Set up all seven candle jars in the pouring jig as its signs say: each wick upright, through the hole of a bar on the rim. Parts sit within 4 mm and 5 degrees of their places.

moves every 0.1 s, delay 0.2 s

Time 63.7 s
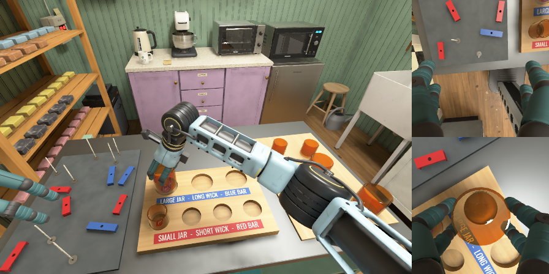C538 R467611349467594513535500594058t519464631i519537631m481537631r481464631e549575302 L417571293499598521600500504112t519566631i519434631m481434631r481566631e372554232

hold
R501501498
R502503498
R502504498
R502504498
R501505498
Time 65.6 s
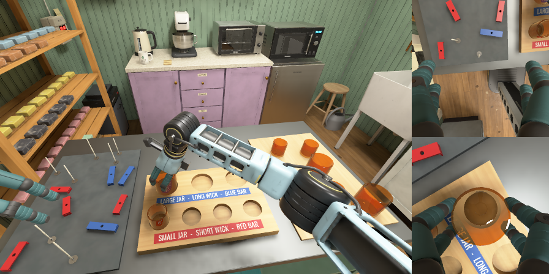C538 R467617348467594513535500594058t519464631i519537631m481537631r481464631e550578301 L417571293499598521600500504112t519566631i519434631m481434631r481566631e372554232

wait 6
Rt500512499i501480497m501480497r501519497
Rt500503500i500494500m500494500r500506500
Rt500499500i500501500m500501500r500499500
Rt500497500i500503500m500503500r500497500
Rt500495500i500505500m500505500r500495500
Rt500491500i500509500m500509500r500490500
Ri500506500m500507500r500492500
Rt500496500i500503500m500504500r500495500
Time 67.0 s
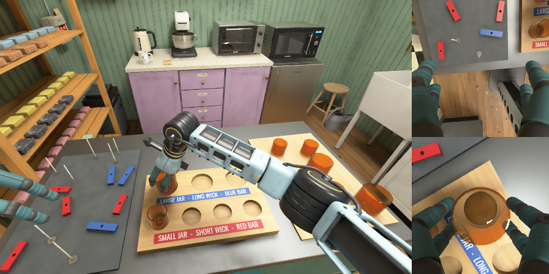C538 R467617348467594513535500594070t519457631i519543631m481542631r481458631e549578301 L417571293499598521600500504112t519566631i519434631m481434631r481566631e372554232

R501497499r500499500
R502488499
R506478499
R519468498t500501500
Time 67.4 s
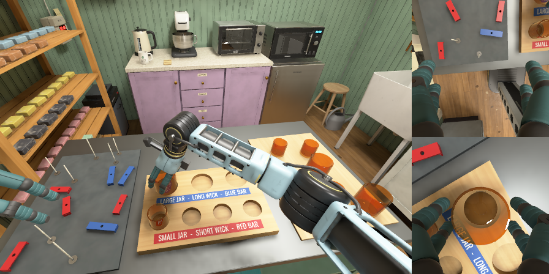C538 R467616348467594513535500594077t519453631i519546631m481546631r481454631e550577301 L417571293499598521600500504112t519566631i519434631m481434631r481566631e372554232

R535465496
R552471496
R563482495
R570493494499500501500
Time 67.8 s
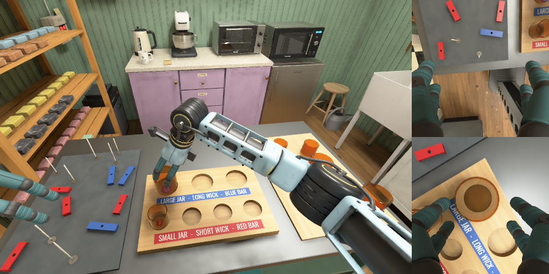C538 R477606348467593513536499593076t519454631i519546631m481546631r481454631e559575302 L417571293500598521600500504112t519566631i519434631m481434631r481566631e373554232

R572499494e559511485
R572501494e556511481
R572501494
R572502494
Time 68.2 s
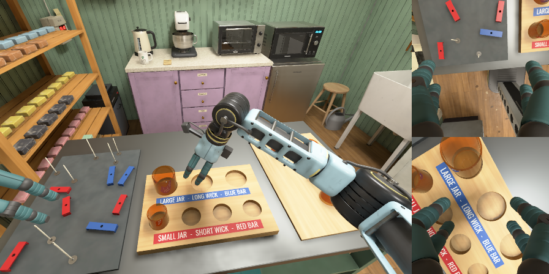C538 R500604346466593513536500593076t519454631i519546631m481546631r481454631e579578298 L417571293500598521600500504112t519566631i519434631m481434631r481566631e372554232

R573502494500501500500
R573503494
R573502494
R572502494
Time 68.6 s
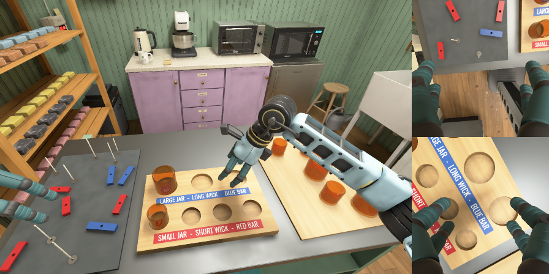C538 R525604345465593514536500593076t519454631i519546631m481546631r481454631e598578288 L417571293500598521600500504112t519566631i519434631m481434631r481566631e372554232

R572502494
R572502494
R572502494
R572502494
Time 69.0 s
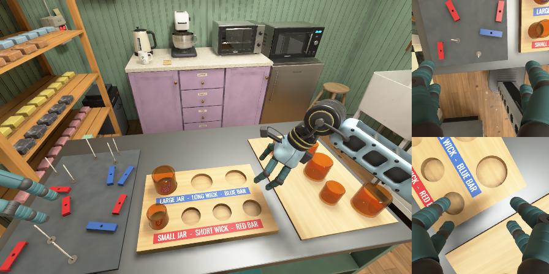C538 R550605343465593514536500593076t519454631i519546631m481546631r481454631e612575276 L417571293500598521600500504112t519566631i519434631m481434631r481566631e372554232

R571501494
R571501494
R569502494500500500500
R563501494
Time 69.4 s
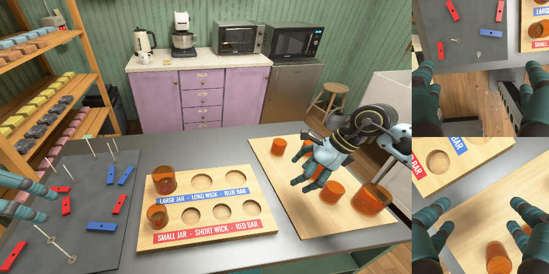C538 R574606342465593514536500593076t519454631i519546631m481546631r481454631e620569264 L417571293499598521600500504112t519566631i519434631m481434631r481566631e372554233

R556501495
R544501496
R532501497500501499500
R518500497
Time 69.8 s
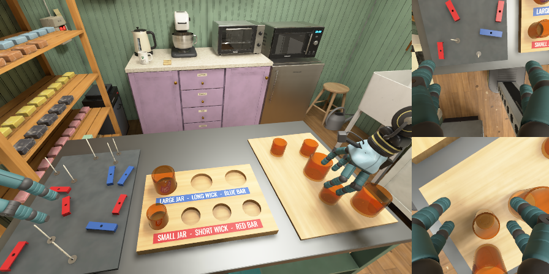C538 R595606340464592514536500593076t519454631i519546631m481546631r481454631e623565257 L417571293499598521600500504112t519566631i519434631m481434631r481566631e372554233

hold
hold
hold
hold
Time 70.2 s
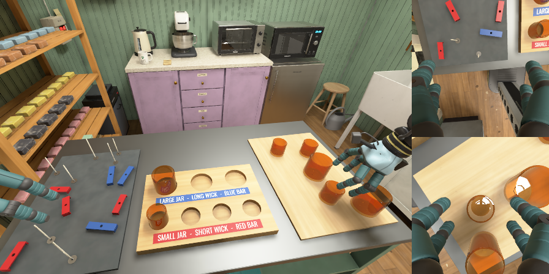C538 R600606340465593514537500593076t519454631i519546631m481546631r481454631e624564256 L417571293499598521600500504112t519566631i519434631m481434631r481566631e372554233

hold
R499500499
R498500499
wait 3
Rt500506500i500494500m500494500r500506500
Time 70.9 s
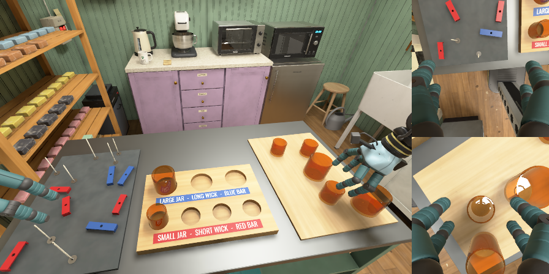C538 R599607340465593514537500593076t519454631i519546631m481546631r481454631e624564256 L417571293499598521600500504112t519566631i519434631m481434631r481566631e372554233

Ri500490500m500490500r500510500
Rt500506500i500496500m500496500
Rt500505500i500496500m500496500r500504500
Ri500495499m500495499r500504499
Rt500513499i500479497m500479497r500519497
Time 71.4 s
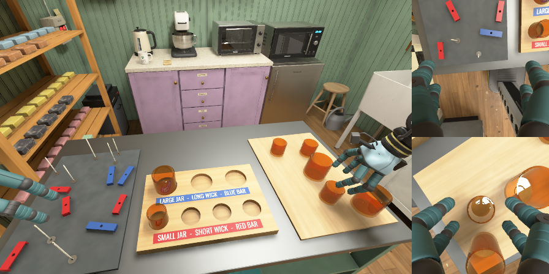C538 R599607340465593514537500593062t519461631i519540631m481540631r481462631e624564256 L417571293499598521600500504112t519566631i519434631m481434631r481566631e372554233

Rt500506499i500492499m500492499r500508499
Rt500498500i500503500m500503500r500497500
Ri500509501m500509501r500491501
hold
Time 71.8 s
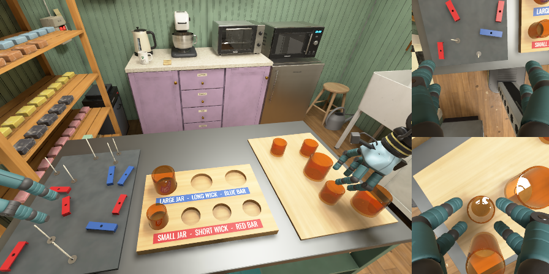C538 R599607340465593514537500593045t519468630i519529630m481529630r481471630e624564256 L417571293499598521600500504112t519566631i519434631m481434631r481566631e372554233

hold
hold
R499502499
R499510499
R499521499
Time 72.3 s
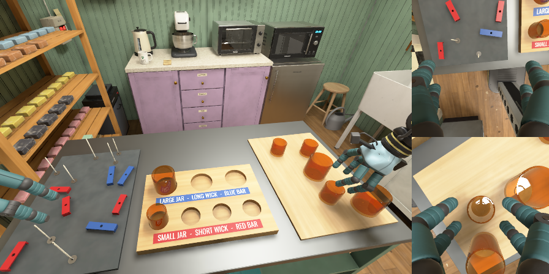C538 R599607340465593514537500593056t519464631i519536631m481536631r481464631e624564256 L417571293499598521600500504112t519566631i519434631m481434631r481566631e372554233

R499530499
R499534499
R500531499
R500525499
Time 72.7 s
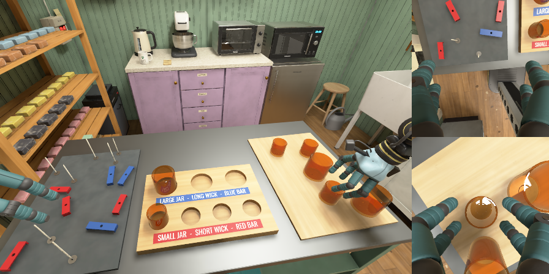C538 R599617340465593514537500593056t519464631i519536631m481536631r481464631e623566256 L417571293499598521600500504112t519566631i519434631m481434631r481566631e372554233

R500515499
hold
hold
hold
